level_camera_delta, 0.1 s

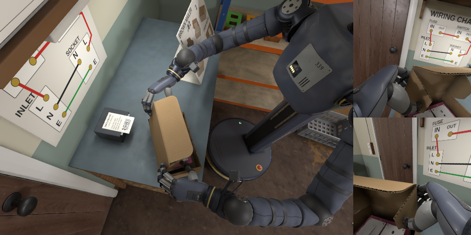R -35 578 323, -2 71 -70, -93 -28 -25, 50, tips 14 16 125, 21 81 126, 4 80 125, -12 80 121, -28 82 109. L 20 578 124, -37 56 74, 93 28 25, 53, tips 15 -13 124, 21 -81 125, 4 -81 125, -13 -78 122, -27 -81 109. Base. Camera 751, 5 89 46, 100 -5 0

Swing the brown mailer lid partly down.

R511509502495500516477t502515498i500492499m500497499r500496500l500497500 L511509504496500517473t502480497i499511499m500504499r500501500l500502500 B500500500
